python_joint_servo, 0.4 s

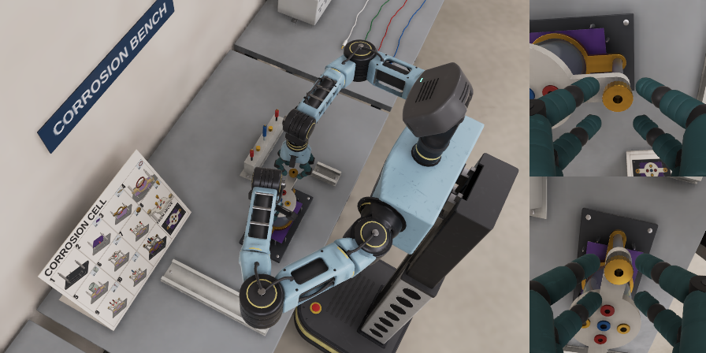R joints 82 12 -85 105 84 -95 -106, 363 36 1038, -1 0 -100, -95 -31 1, 27, tips 19 -22 131, 19 22 131, -19 22 131, -19 -22 131. L joints 98 69 -102 135 -92 85 157, 347 222 1030, 0 1 -100, -3 100 1, 28, tips 18 22 131, 19 -22 131, -19 -22 131, -19 22 131. Torso joints 781. Base. Camera 49 750 2329, 25 -43 -87, -84 -54 3
right.servo_j([1.438, 0.218, -1.485, 1.824, 1.463, -1.661, -1.858])
right.gripper.move(0.027)
right.move_thumb(0.019, -0.022, 0.131)
right.move_index(0.019, 0.022, 0.131)
right.move_middle(-0.019, 0.022, 0.131)
right.move_ring(-0.019, -0.022, 0.131)
left.servo_j([1.710, 1.208, -1.785, 2.352, -1.599, 1.483, 2.737])
left.gripper.move(0.028)
left.move_thumb(0.018, 0.022, 0.131)
left.move_index(0.019, -0.022, 0.131)
left.move_middle(-0.019, -0.022, 0.131)
left.move_ring(-0.019, 0.022, 0.131)
torso.move(0.781)
base.move(0.000, 0.000, 0.000)

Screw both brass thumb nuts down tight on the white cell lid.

right.servo_j([1.446, 0.231, -1.507, 1.839, 1.462, -1.637, -2.631])
right.gripper.move(0.028)
right.move_middle(-0.019, 0.023, 0.131)
right.move_ring(-0.019, -0.023, 0.131)
left.servo_j([1.667, 1.209, -1.801, 2.355, -1.646, 1.452, 2.755])
left.move_index(0.019, -0.023, 0.131)
